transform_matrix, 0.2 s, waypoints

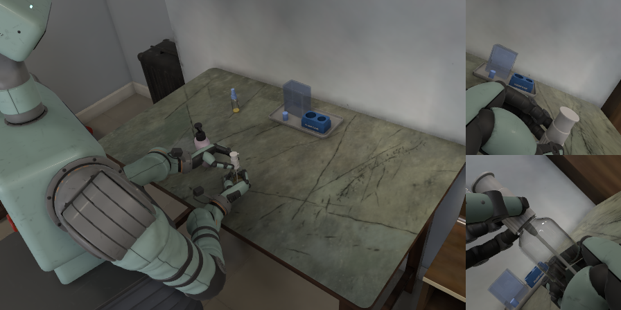R 452 79 90, 61 78 10, 78 -62 4, 0, tips -6 14 97, 17 29 65, 5 24 60. L 416 44 155, 48 -82 -31, -86 -51 -1, 14, tips 12 -26 104, 18 -52 105, 3 -53 104. Base. Camera -11 -693 887, 39 66 -64, 79 -60 -14
right matrix: -0.093 0.784 0.614 0.452 -0.058 -0.620 0.782 0.079 0.994 0.037 0.103 0.090; gripper: 0.000; thumb: -0.006 0.014 0.097; index: 0.017 0.029 0.065; middle: 0.005 0.024 0.060
left matrix: 0.151 -0.862 0.483 0.416 -0.276 -0.506 -0.817 0.044 0.949 -0.010 -0.314 0.155; gripper: 0.014; thumb: 0.012 -0.026 0.104; index: 0.018 -0.052 0.105; middle: 0.003 -0.053 0.104
base: 0.000 0.000 0.000

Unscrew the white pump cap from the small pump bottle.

right matrix: -0.092 0.787 0.611 0.452 -0.055 -0.616 0.786 0.080 0.994 0.039 0.100 0.090; gripper: 0.002; thumb: -0.006 0.014 0.098; index: 0.016 0.030 0.059; middle: 0.005 0.027 0.054
left matrix: 0.171 -0.867 0.468 0.417 -0.291 -0.498 -0.817 0.043 0.941 0.003 -0.338 0.155; gripper: 0.009; middle: 0.003 -0.053 0.105
base: -0.001 0.000 0.001
